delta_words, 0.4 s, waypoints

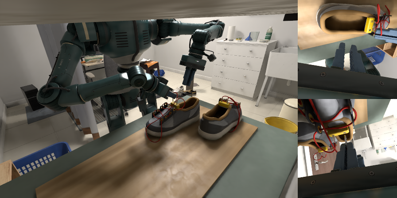R 90 291 606, 68 60 43, -52 -2 85, 2. L 165 261 676, -30 94 -18, -87 -34 -35, 12. Base. Camera 447, -2 45 89, 100 6 0

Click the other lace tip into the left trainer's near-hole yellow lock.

R right 1 down 8 away 1 tipaway 0 close 2 L right 0 B500500500
